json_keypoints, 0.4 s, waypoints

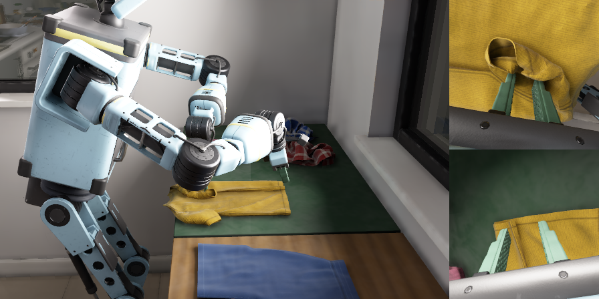R 567 -82 898, 30 32 -90, 0 -94 -34, 40. L 308 -31 823, 0 0 -100, -100 -1 0, 25. Base. Camera 333 -1433 1533, 3 92 -38, 100 -4 0
{"right": {"points": [530.8, -120.9, 1005.9, 567.0, -53.8, 908.5, 566.9, -110.2, 888.0]}, "left": {"points": [308.3, -30.8, 943.4, 286.1, -31.0, 823.3, 330.6, -30.4, 823.4]}, "base": [0.0, 0.0, 0.000]}

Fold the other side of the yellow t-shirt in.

{"right": {"points": [530.8, -121.0, 1005.8, 567.0, -53.8, 908.5, 566.9, -110.3, 888.0]}, "left": {"points": [306.5, -81.3, 940.5, 284.5, -81.6, 820.5, 329.0, -81.0, 820.6]}}
